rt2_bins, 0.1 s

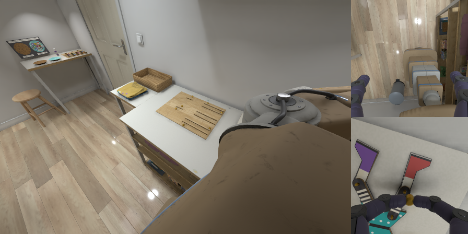R -32 -571 43, 1 0 -100, 96 29 1, 8, tips 0 -12 129, 0 13 130. L 383 143 410, 0 0 -100, 0 -100 0, 126, tips 0 75 146, 0 -74 147. Base. Head -50 45. Camera 69 -65 583, 45 -54 -71, -77 -64 0

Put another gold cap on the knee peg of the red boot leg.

0 127 128 127 128 128 128 255 128 128 128 128 128 128 128 128 128 128 128 128 0 128 128 128 128 128 128 128 128 128 128 128
